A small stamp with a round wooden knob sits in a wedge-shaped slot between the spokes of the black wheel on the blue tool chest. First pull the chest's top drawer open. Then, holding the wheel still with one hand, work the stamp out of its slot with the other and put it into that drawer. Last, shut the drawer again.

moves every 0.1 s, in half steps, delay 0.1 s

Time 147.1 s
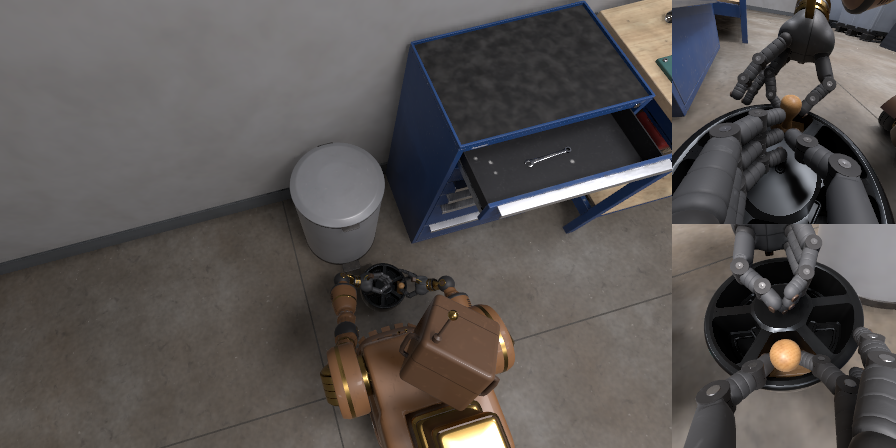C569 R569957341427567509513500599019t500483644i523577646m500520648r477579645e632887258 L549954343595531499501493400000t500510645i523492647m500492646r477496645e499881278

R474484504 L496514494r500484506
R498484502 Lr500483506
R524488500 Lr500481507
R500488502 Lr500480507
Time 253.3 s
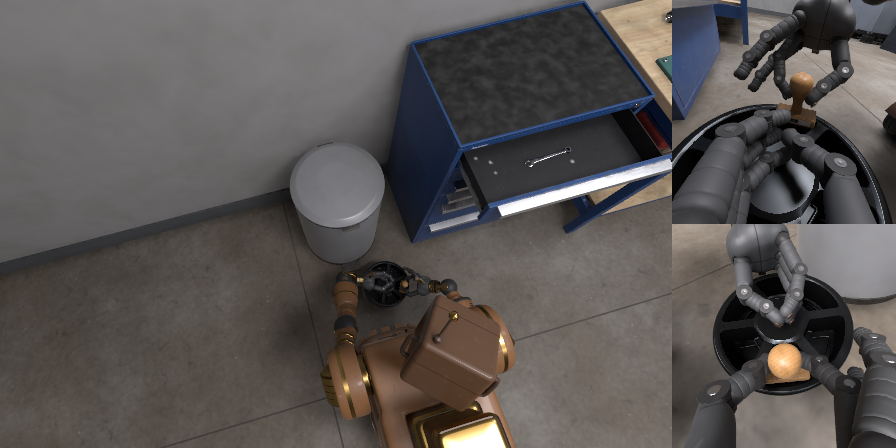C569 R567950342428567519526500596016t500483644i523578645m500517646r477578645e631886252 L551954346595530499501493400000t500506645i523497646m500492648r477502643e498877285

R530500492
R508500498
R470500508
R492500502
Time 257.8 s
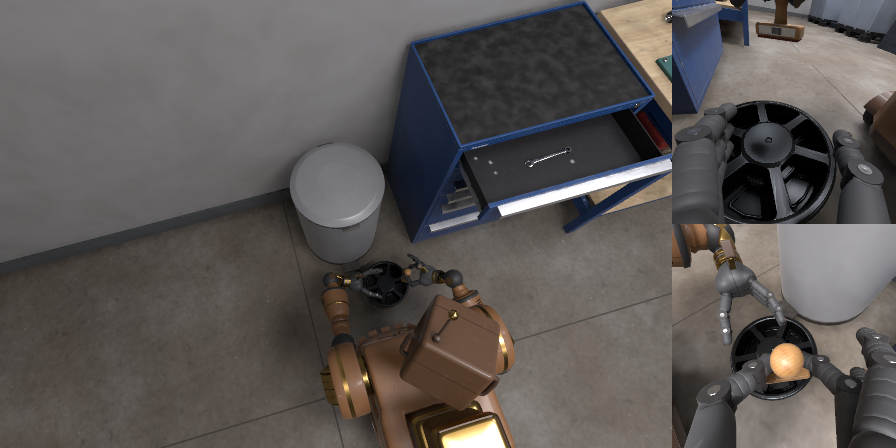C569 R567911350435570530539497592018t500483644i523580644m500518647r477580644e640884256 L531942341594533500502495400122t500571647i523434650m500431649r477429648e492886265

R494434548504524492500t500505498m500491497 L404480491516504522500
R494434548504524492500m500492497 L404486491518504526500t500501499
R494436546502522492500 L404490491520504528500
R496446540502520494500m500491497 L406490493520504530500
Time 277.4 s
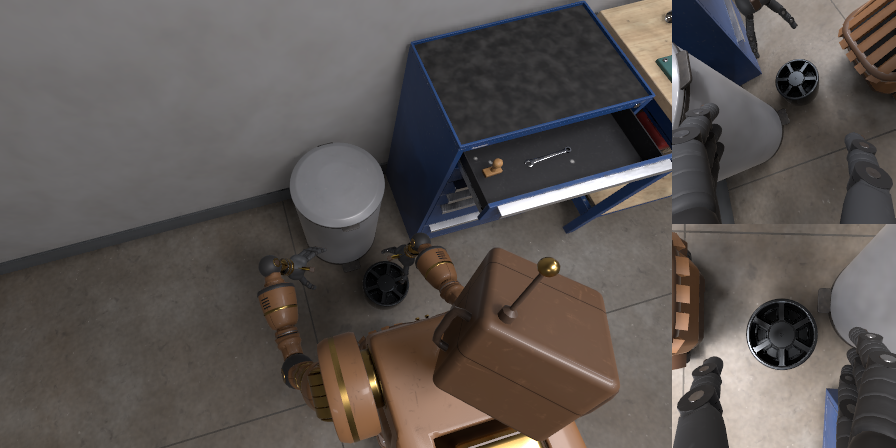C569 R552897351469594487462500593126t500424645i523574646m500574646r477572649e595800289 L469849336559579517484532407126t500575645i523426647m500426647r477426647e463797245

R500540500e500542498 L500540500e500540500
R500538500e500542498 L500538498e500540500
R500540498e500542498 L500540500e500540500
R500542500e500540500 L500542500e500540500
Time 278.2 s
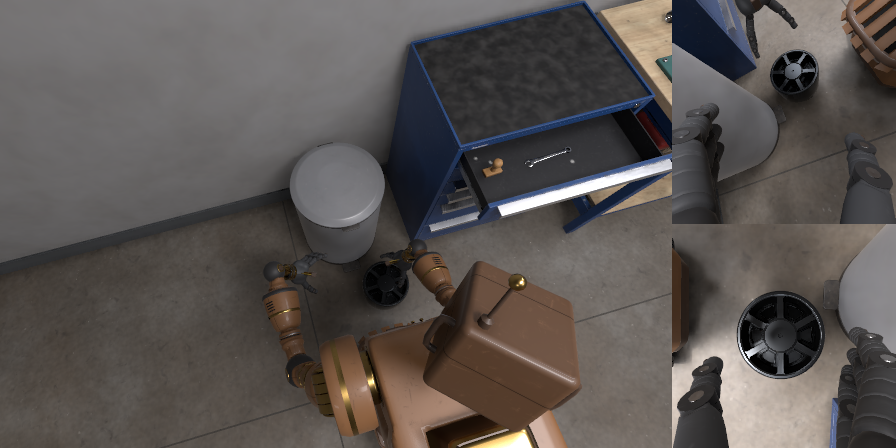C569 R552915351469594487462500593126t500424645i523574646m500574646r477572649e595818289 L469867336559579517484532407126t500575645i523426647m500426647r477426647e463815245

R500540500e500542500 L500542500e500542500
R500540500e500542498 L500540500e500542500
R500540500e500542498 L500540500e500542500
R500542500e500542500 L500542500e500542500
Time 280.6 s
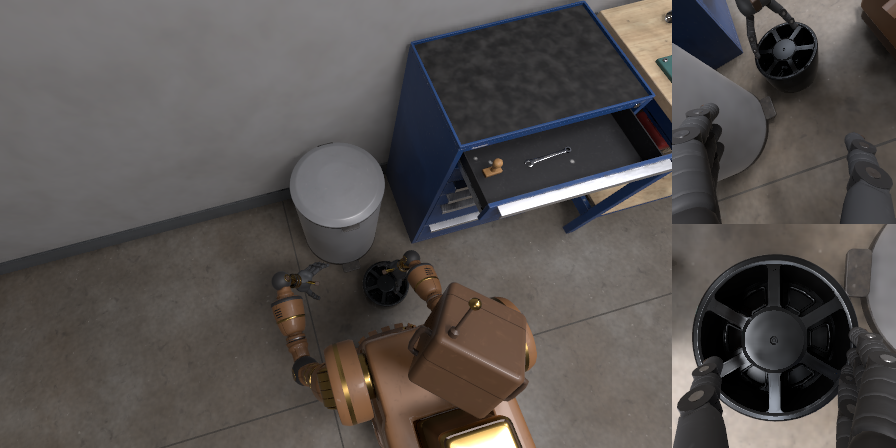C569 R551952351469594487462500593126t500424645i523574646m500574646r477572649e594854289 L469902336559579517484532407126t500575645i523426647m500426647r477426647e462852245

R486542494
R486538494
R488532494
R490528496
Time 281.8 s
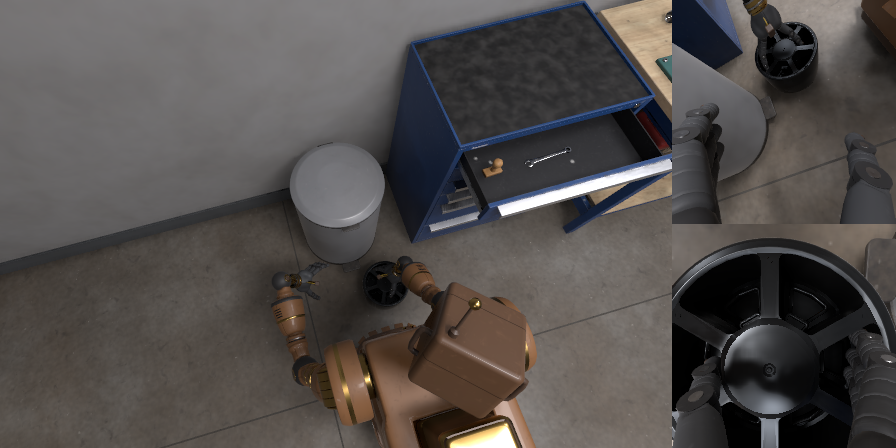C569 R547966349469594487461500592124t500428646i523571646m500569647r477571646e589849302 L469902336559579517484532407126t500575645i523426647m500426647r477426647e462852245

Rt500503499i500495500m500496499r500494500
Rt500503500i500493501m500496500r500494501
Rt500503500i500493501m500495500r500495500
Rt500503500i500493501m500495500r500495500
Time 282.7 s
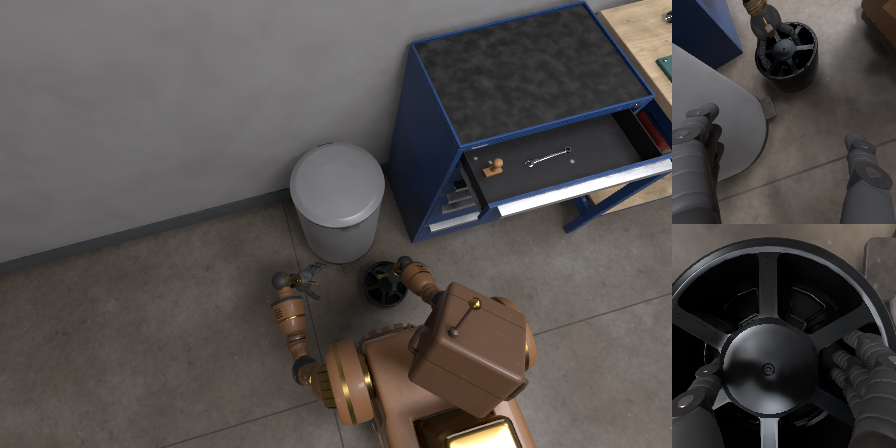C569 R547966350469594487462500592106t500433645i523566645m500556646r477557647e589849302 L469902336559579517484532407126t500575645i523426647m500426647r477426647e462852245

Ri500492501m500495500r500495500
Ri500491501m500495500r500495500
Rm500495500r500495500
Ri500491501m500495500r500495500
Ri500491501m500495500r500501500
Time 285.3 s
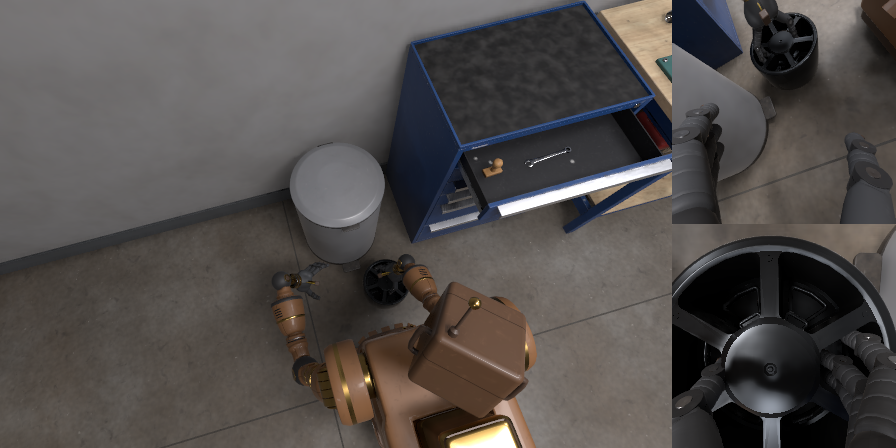C569 R547956349469594487461499592086t500438645i523564645m500542647r477546646e591854290 L469902336559579517484532407126t500575645i523426647m500426647r477426647e462852245

hold
R500490502
R500486500 L500494500
R500480500e500490498 L500488500e500488500
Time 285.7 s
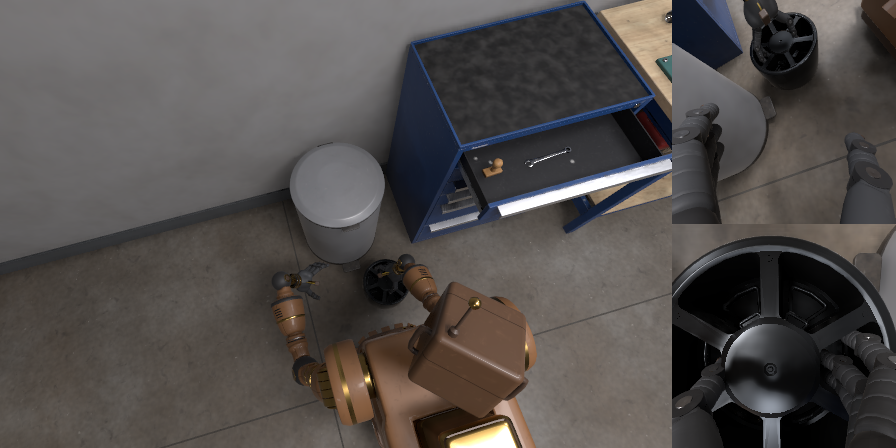C569 R547956349469594487461499592086t500438645i523564645m500542647r477546646e591854290 L469902336559579517484532407126t500575645i523426647m500426647r477426647e462851245

R500474500e500480500 L500482500e500480500
R500468502e500474502 L500476498e500474500
R502464500e502470500 L500470498e500470500
R502456500e502464500 L500462500e500462500
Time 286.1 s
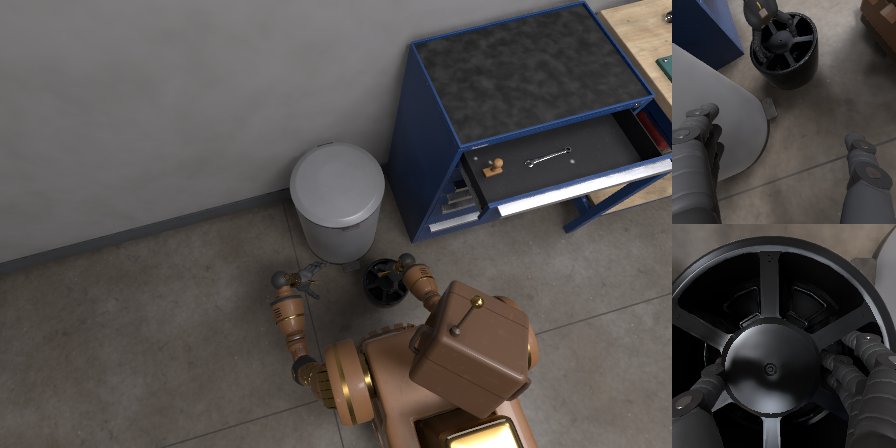C569 R547952349468594487461499592086t500438645i523564645m500542647r477546646e591848290 L469897336559579517484532407126t500575645i523426647m500426647r477426647e462846245

R500452502e500460500 L500456500e500458500
R500446502e500460496 L500452500e498458500
R500440500e502462490 L500448498e496458498
R502442500e502462492 L500450498e498458498
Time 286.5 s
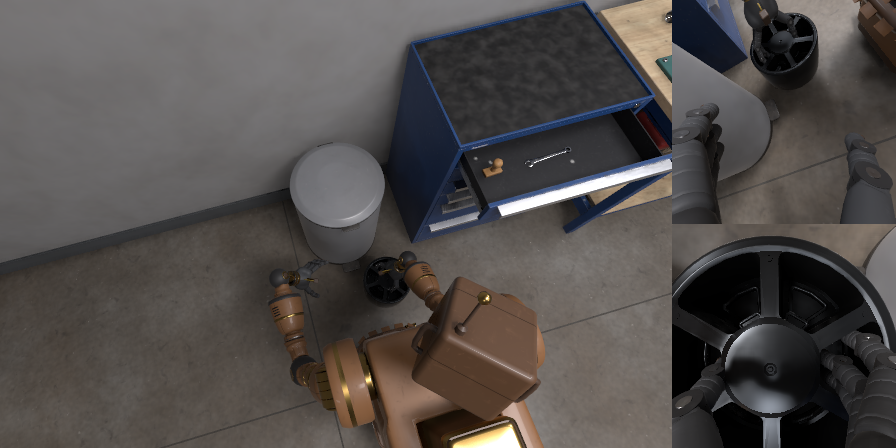C569 R547942349468594487461499592086t500438645i523564645m500542647r477546646e591840289 L469888337559579517484532407126t500575645i523426647m500426647r477426647e462837245

R500450500e500460498 L500458498e500458500
R500452502e500460500 L500458500e500458502
R500450502e500460498 L502456500e500458502
R502448502e502460498 L502456500e500458500
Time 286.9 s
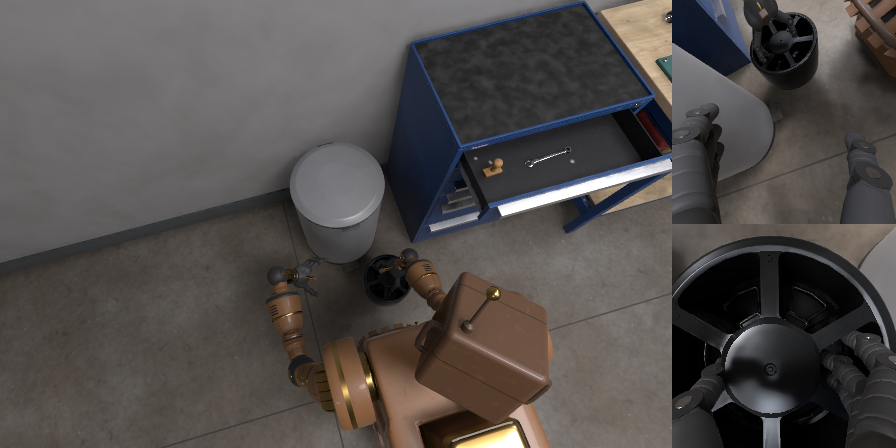C569 R547933349468594487461499592086t500438645i523564645m500542647r477546646e591831289 L469878337559579517484532407126t500575645i523426647m500426647r477426647e462828245

R502452500e500458500 L500460498e500458500
R500452500e500458500 L500460498e500458500
R500450502498500500500e500458498 L500458500e500458500
R500450502e500460498 L500458500e500460502
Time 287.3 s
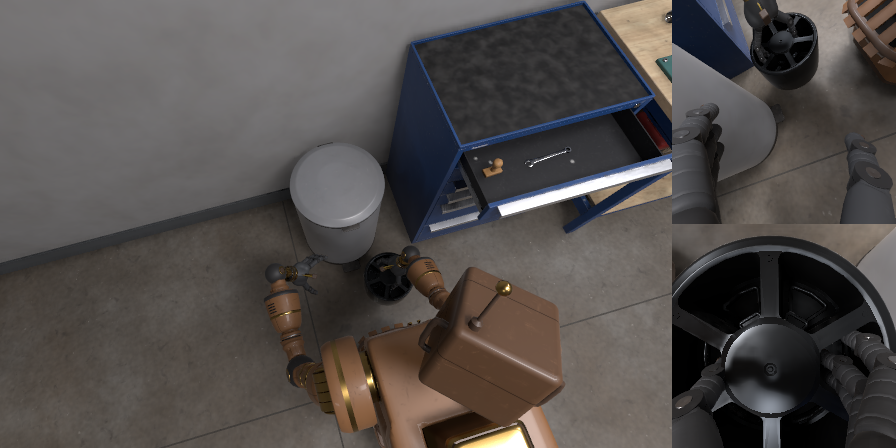C569 R547924349468594487461500592086t500438645i523564645m500542647r477546646e591822289 L469869336559579517484532407126t500575645i523426647m500426647r477426647e462819245

R502454502e500460498 L500458500e500460500
R502454500e500460498 L500460498e500460500
R500454500e500460498 L500460498e500460500
R500452500e500460496 L500460498e500460500
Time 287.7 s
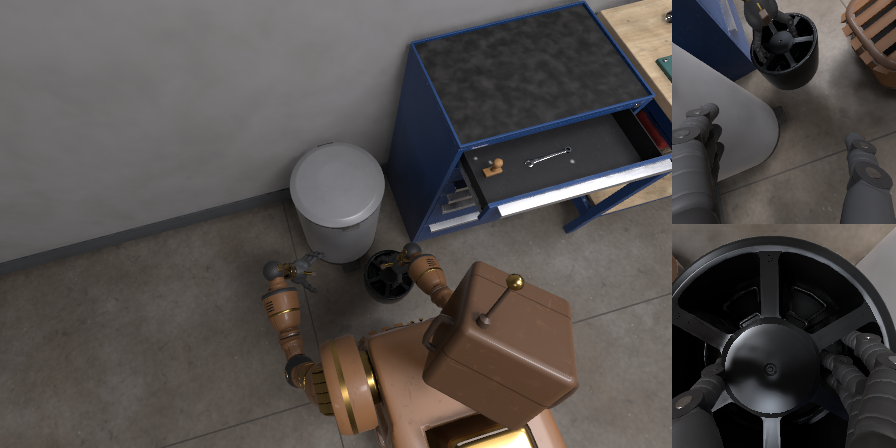C569 R547915349468594487461500592086t500438645i523564645m500542647r477546646e591813289 L469860336559579517484532407126t500575645i523426647m500426647r477426647e462810245

R500452500e500460496 L500460498e500460500
R502452500e500460498 L500460500e500460500
R502450500e502460496 L500456500e500460500
R502450502e500460496 L500456500e498460500
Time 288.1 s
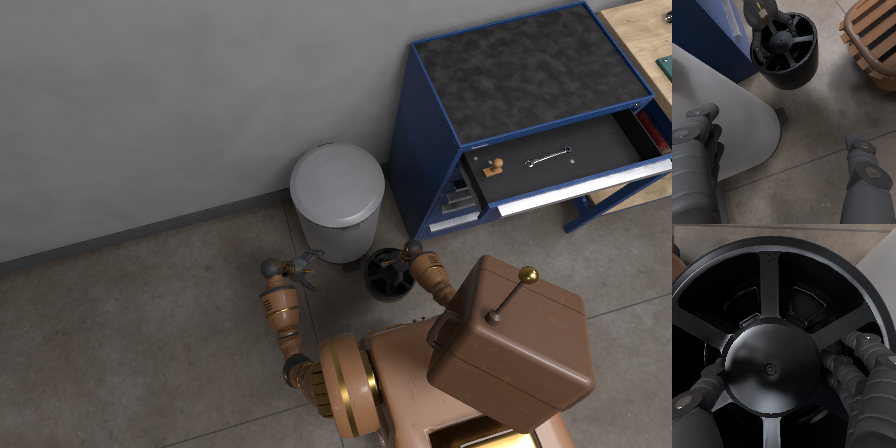C569 R547906349468594487461500592086t500438645i523564645m500542647r477546646e591804289 L469852337559579517484532407126t500575645i523426647m500426647r477426647e462802245

R500452502e500462496 L500458498e500460500
R500456500e500462498 L500462498e500462500
R500456500e500462498 L500462498e500462500
R500454500e500462498 L500462498e500460500
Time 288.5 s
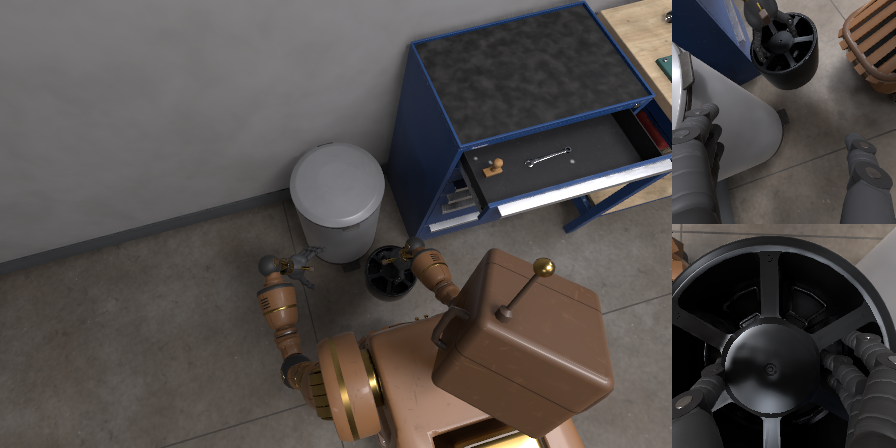C569 R547898349468594487461500592086t500438645i523564645m500542647r477546646e591796289 L469843337559579517484532407126t500575645i523426647m500426647r477426647e462793245

R500452502e500460498 L500460498e500460500
R502450500e500460496 L502458498e500460500
R502452500e500460496 L502458500e500460502
R502452500e500460496 L500458500e500460502
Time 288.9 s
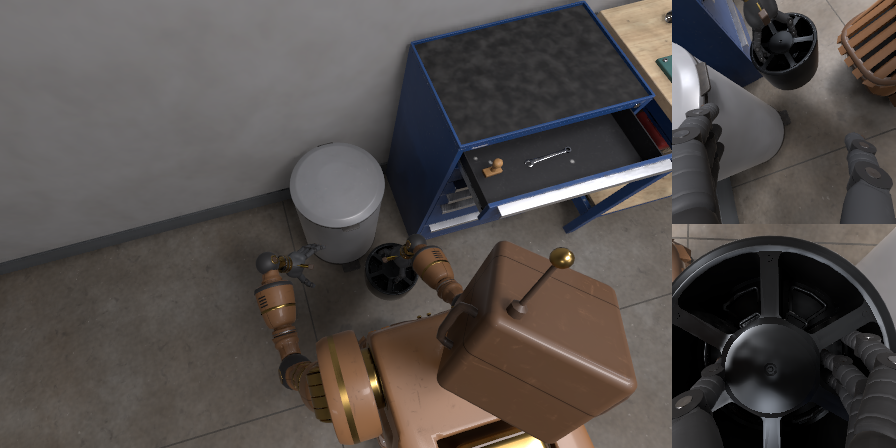C569 R547889349468594487461500592086t500438645i523564645m500542647r477546646e591787289 L469834336559579517484532407126t500575645i523426647m500426647r477426647e462785245

R500454502e500460498 L500460498e500460500
R500452502e500460498 L500460498e500460500
R500452500e500460496 L500458498e500460500
R502452500e500460496 L500458500e500460502
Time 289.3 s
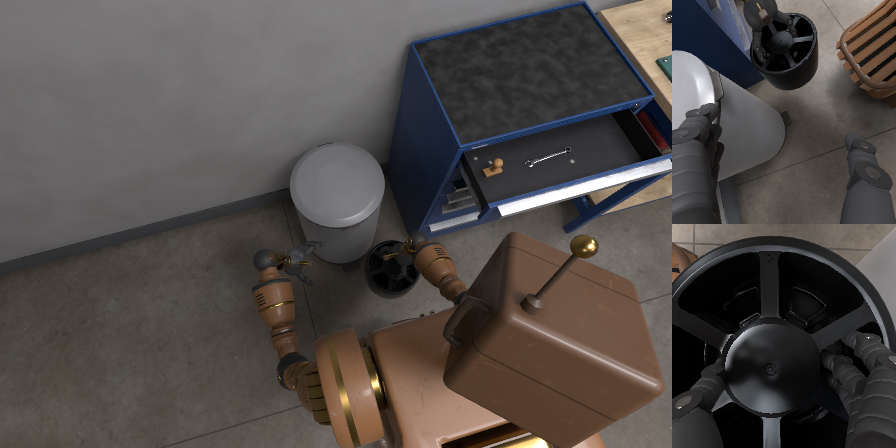C569 R547881349468594487461500592086t500438645i523564645m500542647r477546646e591778289 L469826337559579517484532407126t500575645i523426647m500426647r477426647e462776245

R502454500e500460496 L500460498e500460500
R502452500e500462496 L500460498e500460500
R500452500e500462496 L500460498e500460500
R500454500e500460498 L500460498e500460502
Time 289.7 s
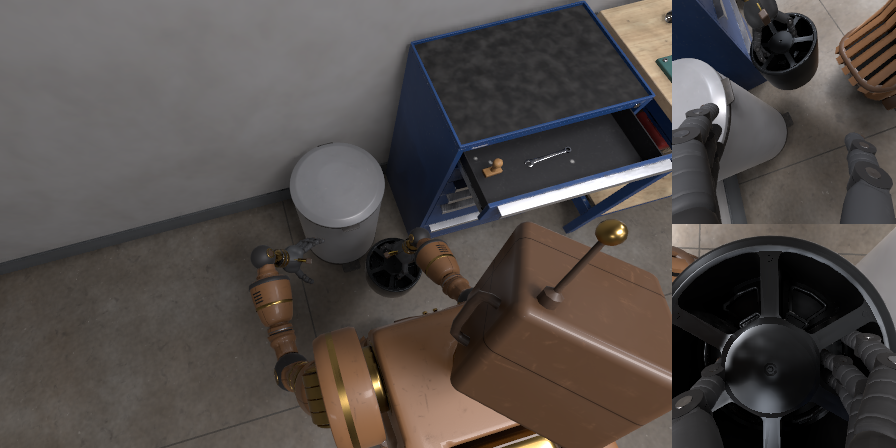C569 R547872349468594487461500592086t500438645i523564645m500542647r477546646e591770289 L469817336559579517484532407126t500575645i523426647m500426647r477426647e462767245

R500454500e500460498 L500460498e500460502
R500452500e500460498 L500460500e500460500
R502452500e500460498 L502460500e500460502
R502456500e500460500 L502464498e502460500
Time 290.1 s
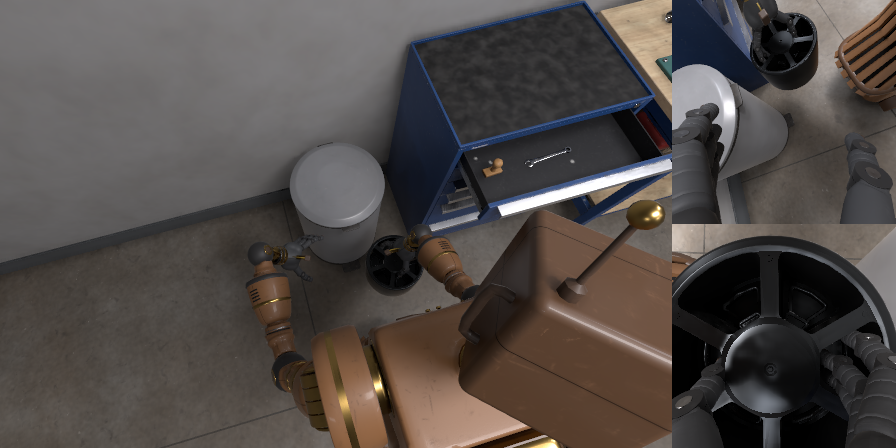C569 R547863349468594487461500592086t500438645i523564645m500542647r477546646e591761289 L469809337559579517484532407126t500575645i523426647m500426647r477426647e462759245

R502462500e500458504 L500468498e502460500
R500470500e500466504 L500476498e502468502
R500476500e500480500 L500482498e500480500
R502482500e500490502 L500488498e500490500
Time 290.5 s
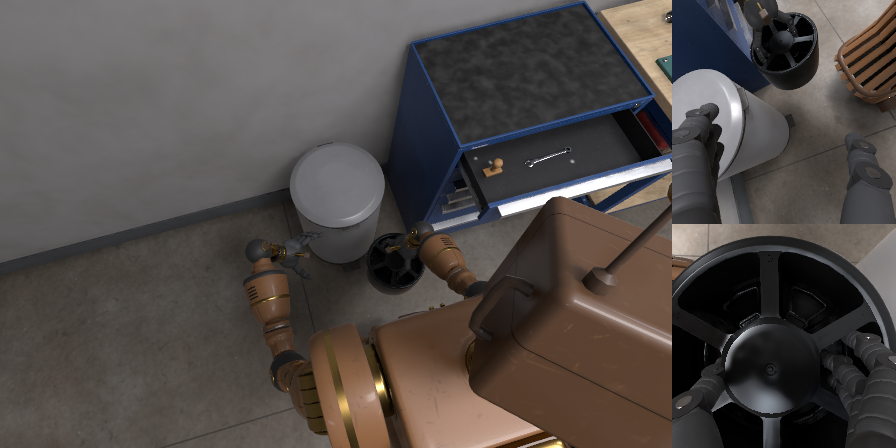C569 R547858349468594487461500592086t500438645i523564645m500542647r477546646e591754291 L469803337559579517484532407126t500575645i523426647m500426647r477426647e462752245

Re500496500
hold
hold
hold
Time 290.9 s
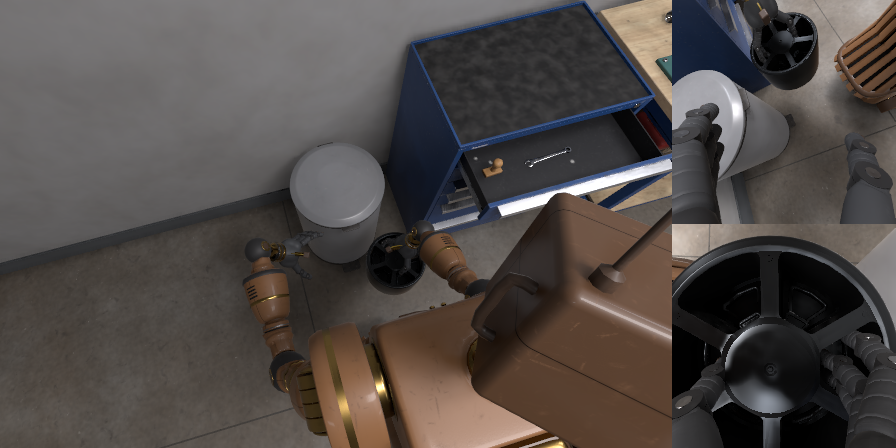C569 R547857349468594487461500592086t500438645i523564645m500542647r477546646e591753291 L469802337559579517484532407126t500575645i523426647m500426647r477426647e462751245

R504464508500502500500
R508436516
R512412526500504500500
R514400528498506498500
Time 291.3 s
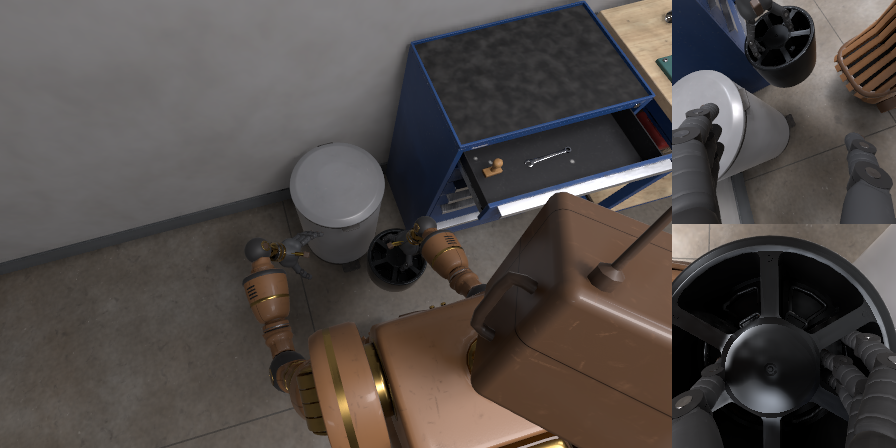C569 R548847352468594488463499593086t500438645i523564645m500542647r477546646e593755286 L469802337559579517484532407126t500575645i523426647m500426647r477426647e462751245

R514390532498506500500
R514390532498506500500t500538499i500472502m500486497r500486501
R512392534500506500500
R508392538500506500500
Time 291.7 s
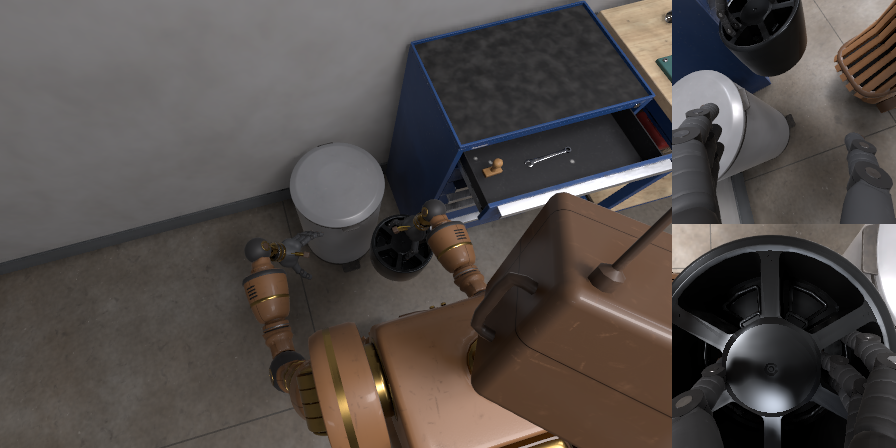C569 R551825359468594489468500595081t500438645i523564645m500537647r477547647e595755284 L469802337559579517484532407126t500575645i523426647m500426647r477426647e462751245

R502392544498508500500
R498396548498508500500
R494398552500510500500
R492400554500510500500
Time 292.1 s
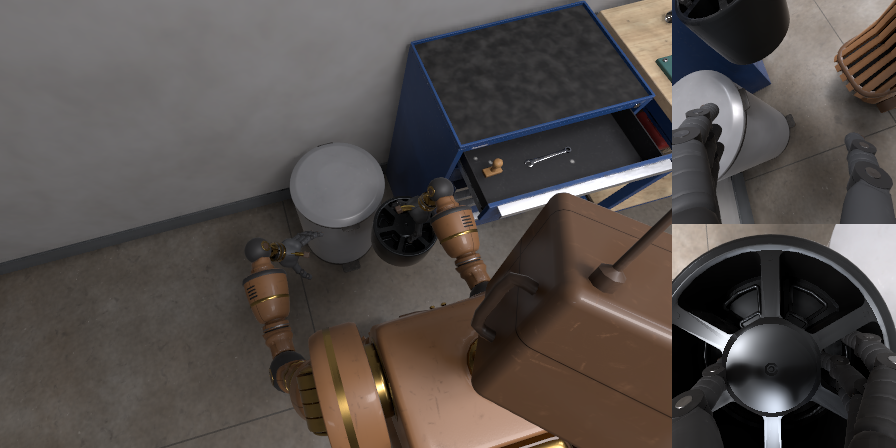C569 R551804370467594492474500597081t500439645i523564645m500537646r477547647e594754292 L469802337559579517484532407126t500575645i523426647m500426647r477426647e462751245

R488402556498510500500
R486406558498512500500
R482408560500512500500
R482406562500512500500
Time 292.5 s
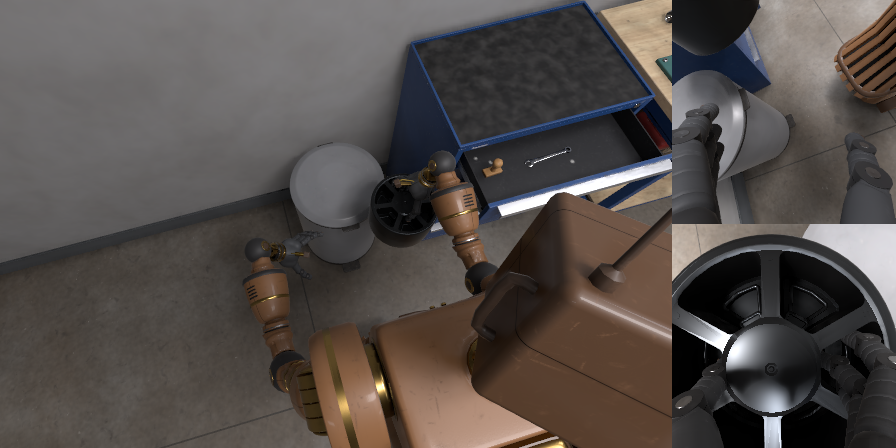C569 R548785383467594494483500598081t500439645i523564645m500537646r477547647e591748305 L469802337559579517484532407126t500575645i523426647m500426647r477426647e462751245

R484404562500514500500
R486406560500516500500
R486406558500516500500
R486404558500518500500
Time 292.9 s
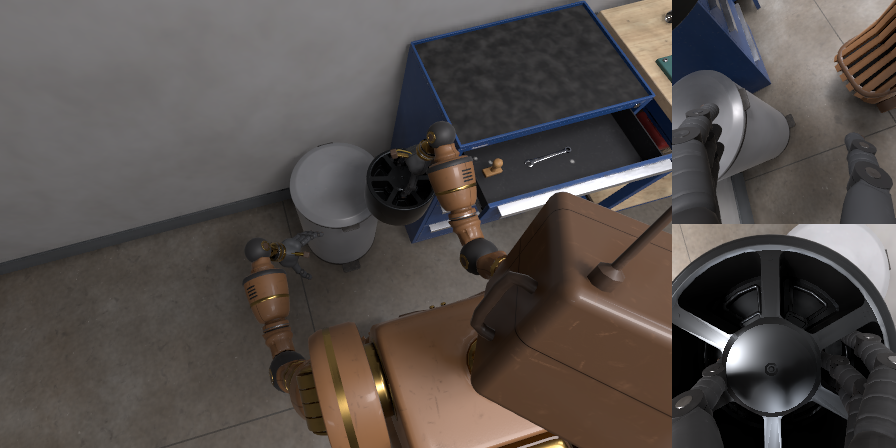C569 R544767396466594498494500600081t500439645i523564645m500537646r477547647e587739319 L469802337559579517484532407126t500575645i523426647m500426647r477426647e462751245

R488402558500520502500
R488402556500520502500
R490402556502522500500
R490400556502524500500
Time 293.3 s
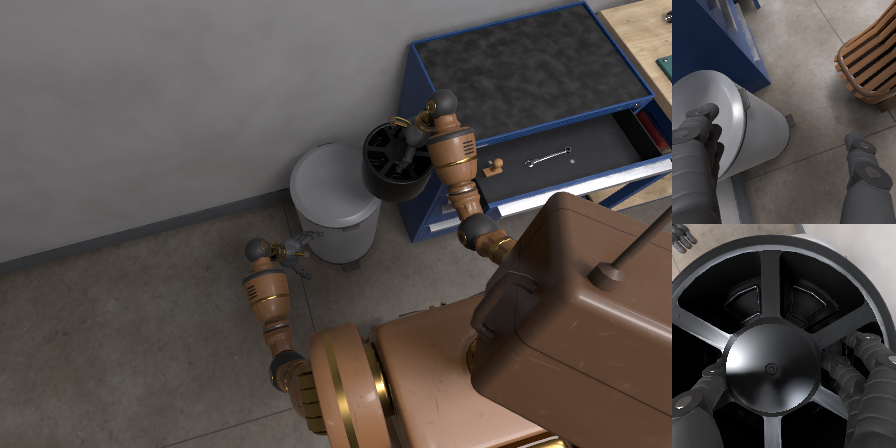C569 R541748410466594503510500599081t500439645i523564645m500537646r477547647e584727332 L469802337559579517484532407126t500575645i523426647m500426647r477426647e462751245

R490400554500524500500
R494400554500526500500
R504402558500528500500
R518404558502528502500
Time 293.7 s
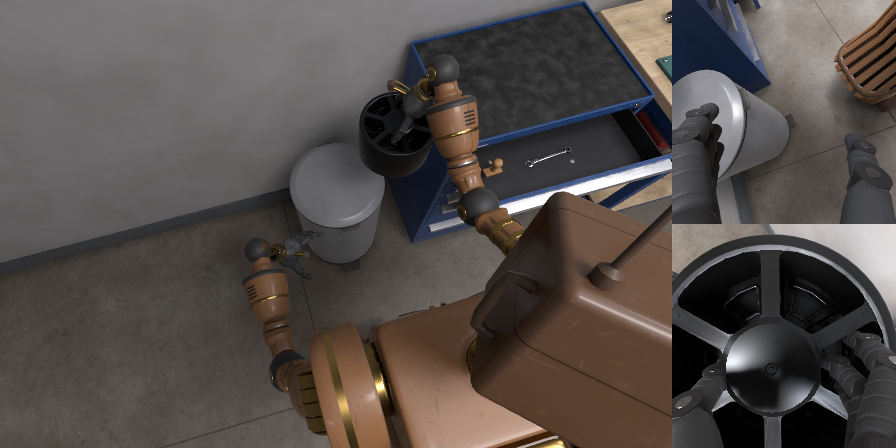C569 R540729423468594510530500595081t500439645i523564645m500537646r477547647e582712343 L469802337559579517484532407126t500575645i523426647m500426647r477426647e462751245

R540414558502530502500
R560428554500532500500
R578444549500530500500
R588458541502528500500
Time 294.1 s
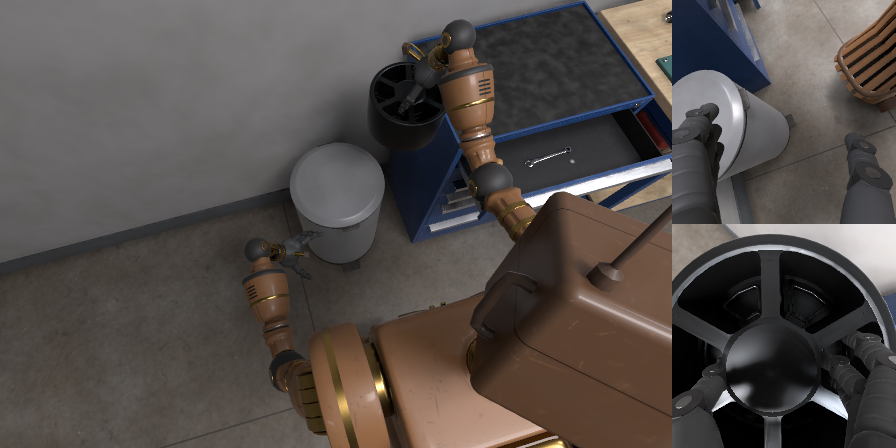C569 R552716436471594517551500586081t500439645i523564645m500537646r477547647e588699351 L469802337559579517484532407126t500575645i523426647m500426647r477426647e462751245

R596472535502526500500
R600478531500524500500
R602482529500522502500
R602482527502520502500
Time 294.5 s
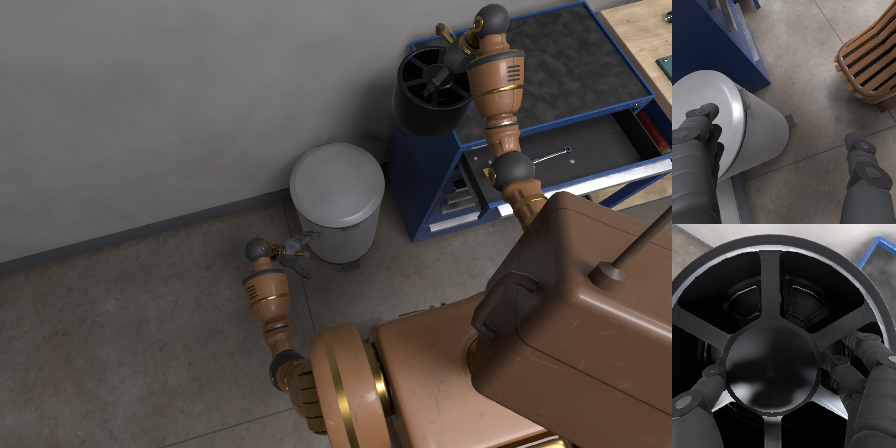C569 R573713444474594522566500575081t500439645i523564645m500537646r477547647e600696354 L469802337559579517484532407126t500575645i523426647m500426647r477426647e462751245

R602488521500518500500
R602488519500516500500
R604492515500516500500
R604494513502514500500
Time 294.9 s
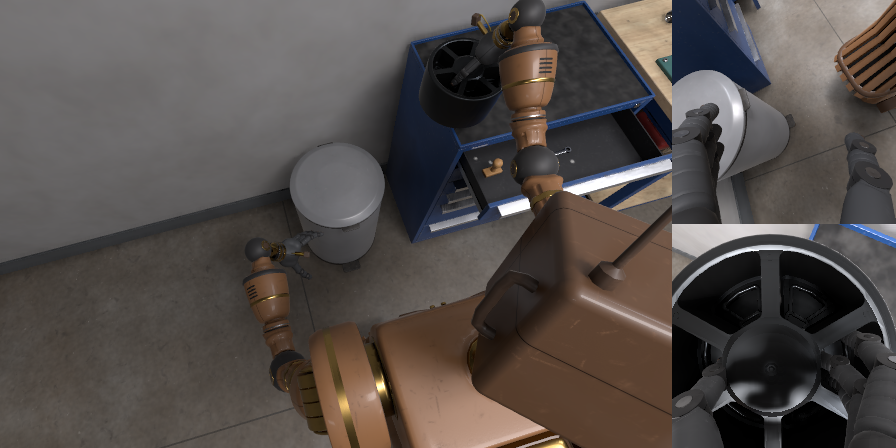C569 R596713450478594525575500566081t500439645i523564645m500538646r477547647e612692356 L469802337559579517484532407126t500575645i523426647m500426647r477426647e462751245

R604496511502512500500
R602498509500510500500
R588504507500510500500
R564510504500508500500
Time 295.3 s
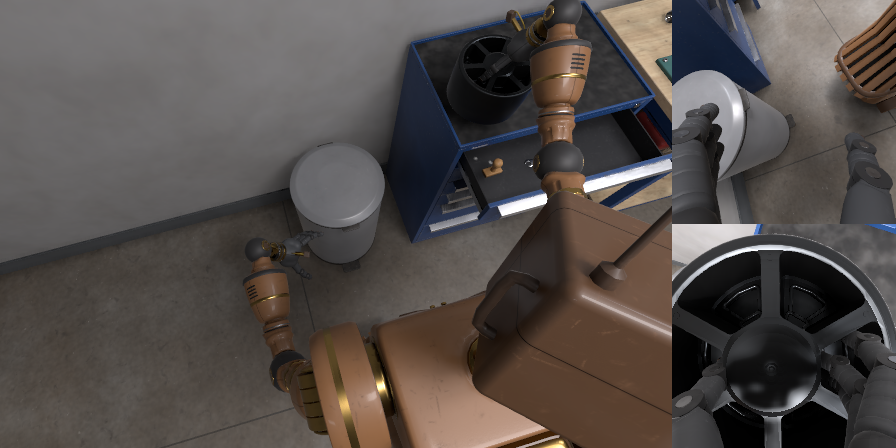C569 R617716453480594527580500560081t500439645i523564645m500538646r477547647e623689356 L469802337558579517484532407126t500575645i523426647m500426647r477426647e462751245

R534520500
R512528496
R498524494
R498512496
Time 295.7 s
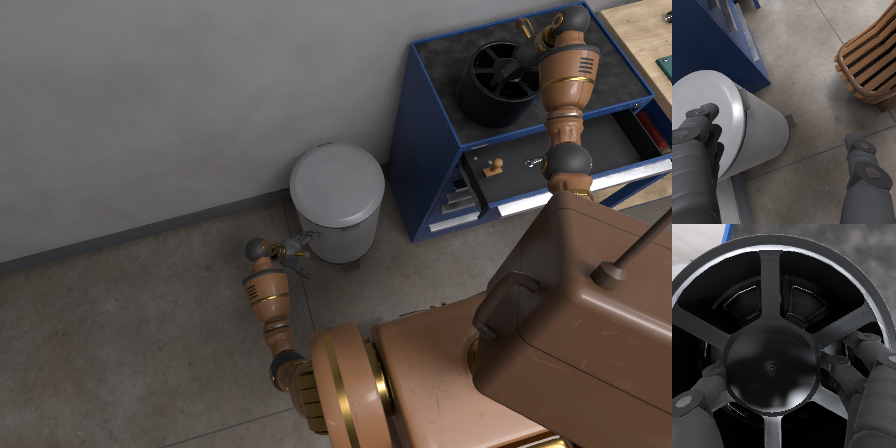C569 R622724454481594528581500558081t500439645i523564645m500538646r477547647e625691355 L469802337558579517484532407126t500575645i523426647m500426647r477426647e462751245

R500506494
R500504492500500502500
R500502494
hold
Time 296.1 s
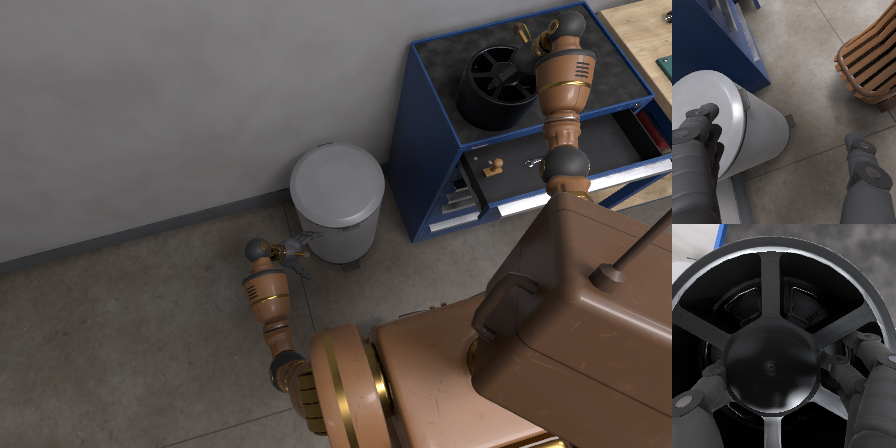C569 R622725453482594528581499558081t500439645i523565645m500537646r477547647e625692354 L469802336559579517484532407126t500575645i523426647m500426647r477426647e462751245

hold
R500500498t500527501i500479502m500489499r500488500
R500496498t500509501i500493501m500496499r500496500
Rt500499500i500501500m500501500r500501500
Rt500498500i500502500m500502500r500502500
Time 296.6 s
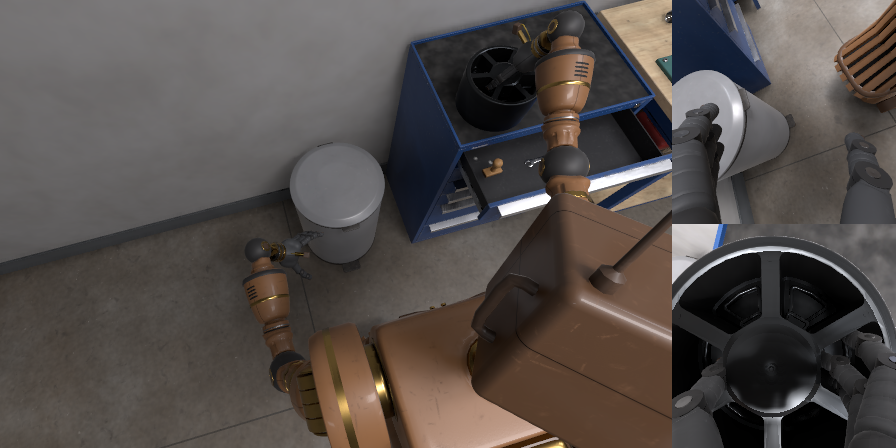C569 R622725453482594527581499558084t500437645i523566645m500539646r477548647e624692355 L469802337559579517484532407126t500575645i523426647m500426647r477426647e462751245

Rt500497500i500503500m500503500r500503500
Rt500496500i500504500m500504500r500503500
Rt500491500i500506502m500521500r500517500
Rt500490500m500532500r500528498
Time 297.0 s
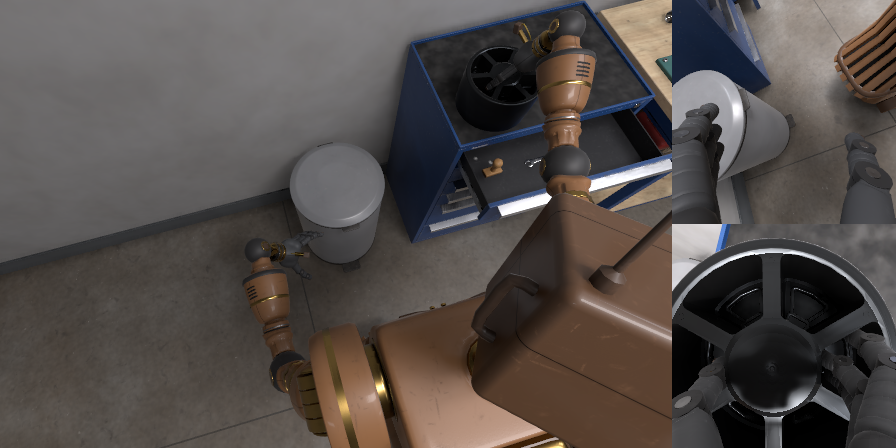C569 R622725453480594528581500558096t500432645i523571645m500546647r477555647e625691355 L469802336559579517484532407126t500575645i523426647m500426647r477426647e462751245

Rt500493500i500504501m500525500r500527497
Rt500496500r500513498
R500498500i500500501m500506499r500499501
Ri500499500
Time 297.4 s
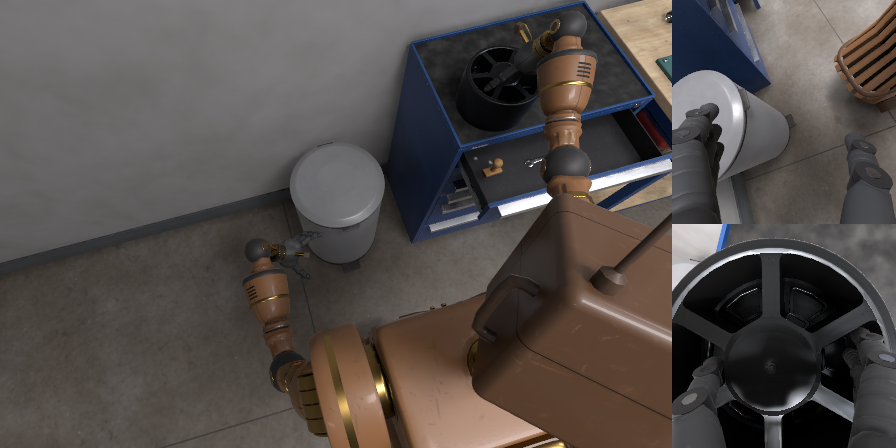C569 R622725453480594528581500558126t500425645i523575646m500571647r477579645e625692354 L469802336559579517484532407126t500575645i523426647m500426647r477426647e462751245

Rr500495501
R502496498i500499500
R504478494r500499500
R508458488
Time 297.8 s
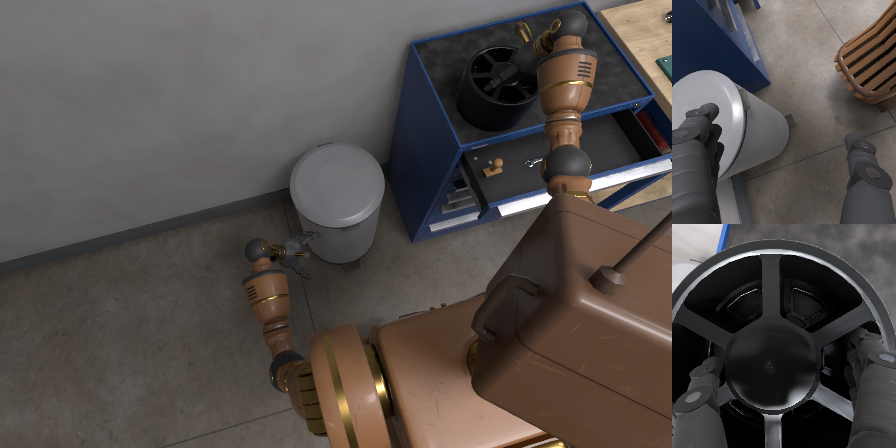C569 R622723453480594528581500558126t500424645i523574647m500574646r477573646e625691354 L469802336559579517484532407126t500575645i523426647m500426647r477426647e462751245

R510446484
R508446482502504500500t500505500i500496500m500495500r500495500
R496456480504512502500t500513500i500488500m500487500r500487500
R486470476506520502500i500488500m500488500r500488500
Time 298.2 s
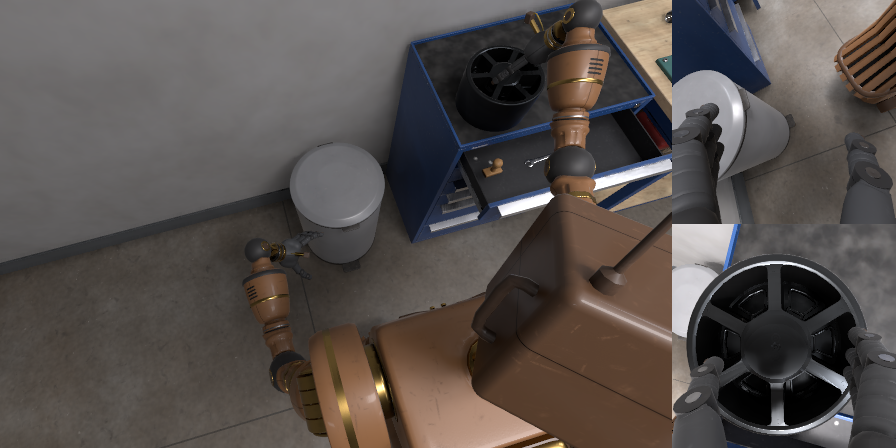C569 R623712449481593531584499555121t500429645i523569647m500568647r477568647e628693353 L469802336559579517484532407126t500575645i523426647m500426647r477426647e462751245

R478484472508528504500t500510500i500489500m500490500r500490500
R472492470510532506500t500506500i500496500
R470494470512534506500t500499500i500497500
R470494470512534506500t500499500
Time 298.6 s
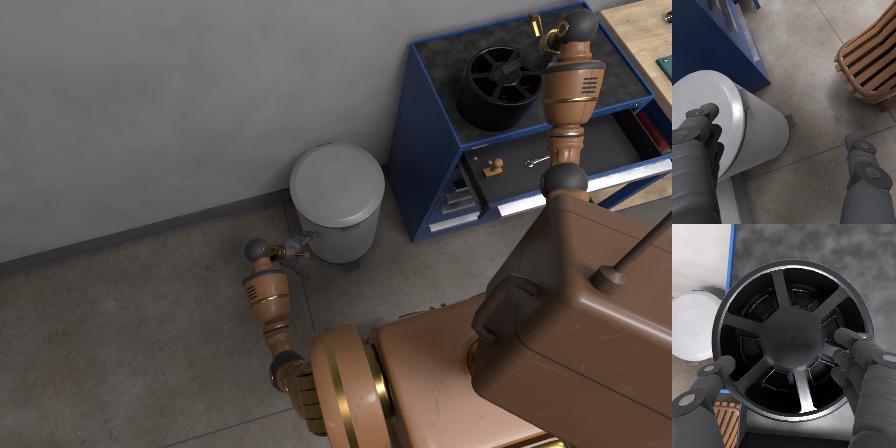C569 R618710443486590542594499534103t500438645i523560647m500559647r477559647e629706348 L469802336559579517484532407126t500575645i523426647m500426647r477426647e462751245

R468494470510532508500t500501500
R468494470510532508500t500500499i500501500
R470494472510534506500t500507501i500497500m500496500r500496500
R470494472510534504500t500502500i500499500m500499500r500499500
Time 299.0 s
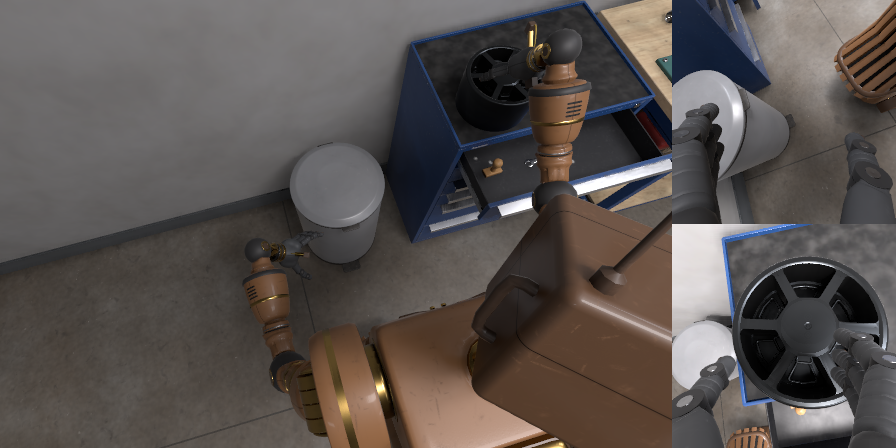C569 R611708437494585552600502509102t500439645i523559647m500558647r477558647e627715344 L469802336559579517484532407126t500575645i523426647m500426647r477426647e462751245

R468494472512534504500t500507501i500497500m500497500r500497500
R468494472512534506500t500500499i500501500m500501500r500501500
R470494472510534506500
R470494472510534506500m500502500r500502500
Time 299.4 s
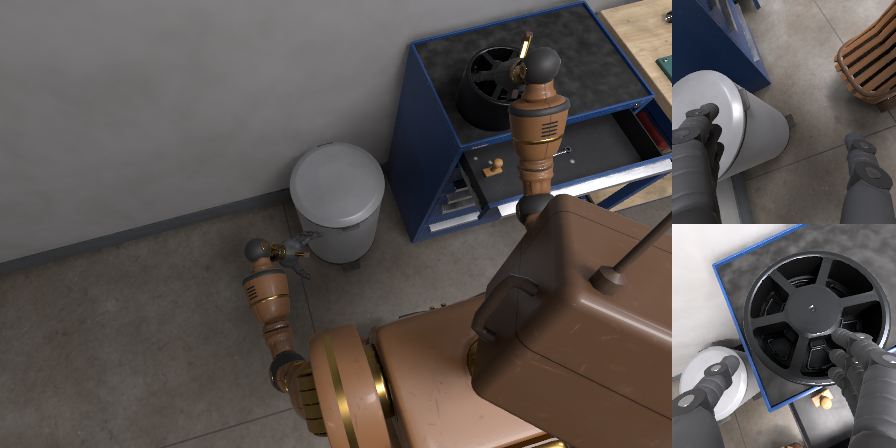C569 R604707431505580559598506483097t500442645i523558647m500557647r477557647e618722340 L469802336559579517484532407126t500575645i523426647m500426647r477426647e462751245

R468496472510534506500
R470496472510534504500t500499500
R472508476510534504500
R476524480508534506500
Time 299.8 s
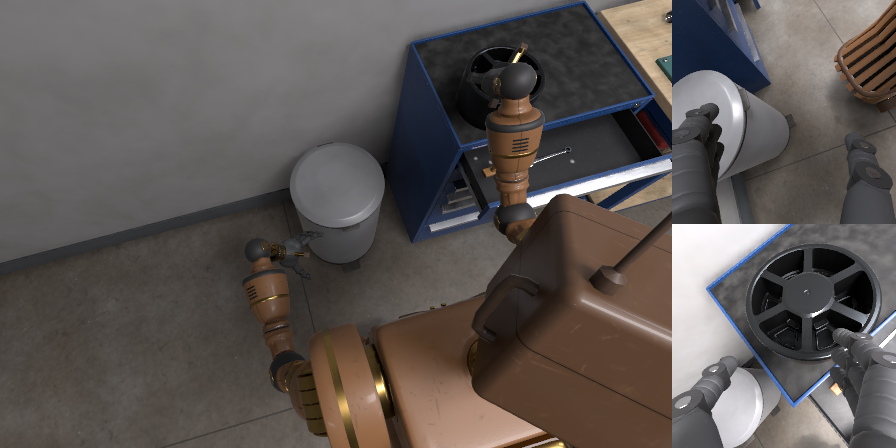C569 R598707426518576563590513459100t500440645i523558647m500558647r477558647e605728336 L469802336559579517484532407126t500575645i523426647m500426647r477426647e462751245

R484546486504534506500
R490566490500534506500
R494576496498530504500
R496574500498526504500
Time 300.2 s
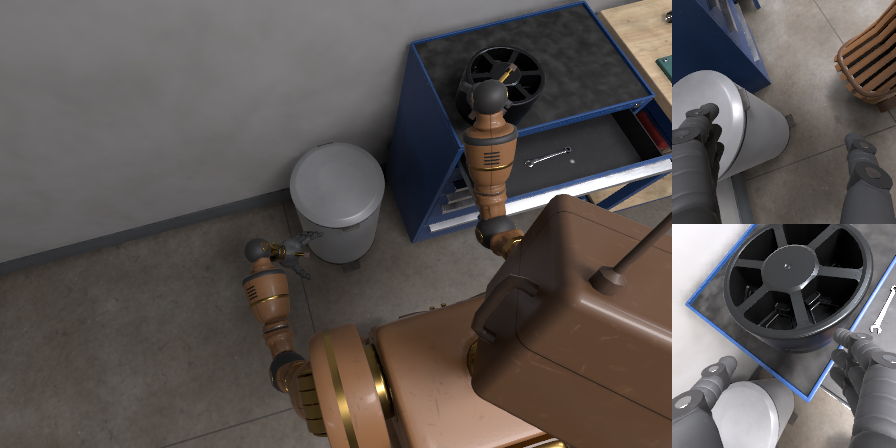C569 R596720423529576558577517438100t500440645i523558647m500558647r477558647e596734329 L469802336559579517484532407126t500575645i523426647m500426647r477426647e462751245

R502558504498520504500
R508540508498514504500
R516524512
R520512514500502500500
